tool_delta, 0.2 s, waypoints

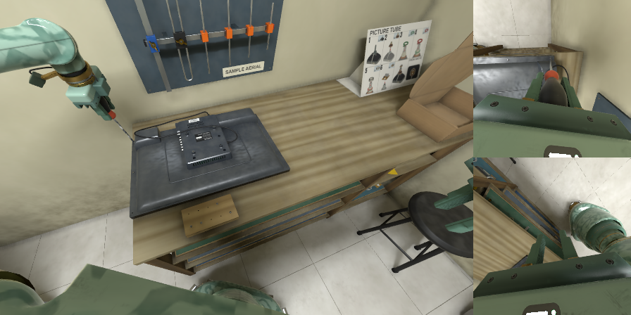R 370 296 101, -1 100 0, -20 0 -98, 30. L -406 346 447, -10 98 18, -10 -19 98, 35. Base. Head 11 53. Camera 1264, 0 80 61, 100 0 0

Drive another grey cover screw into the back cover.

R499499500500500500500 L500500506498498561465 B500500500
